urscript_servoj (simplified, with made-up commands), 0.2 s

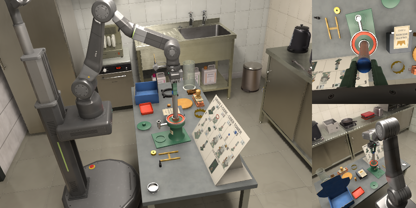R joints 11 32 82 0 66 -10, 536 -156 304, 0 0 -100, 1 100 0, 28. Torso joints 465. Base. Camera 345 -1319 952, 7 85 -52, 99 -13 -8
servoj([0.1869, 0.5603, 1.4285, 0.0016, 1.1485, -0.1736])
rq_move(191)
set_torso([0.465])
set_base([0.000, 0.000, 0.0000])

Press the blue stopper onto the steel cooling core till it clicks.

servoj([0.1860, 0.5603, 1.4269, 0.0018, 1.1510, -0.1727])
rq_move(154)
set_base([0.000, 0.000, 0.0001])
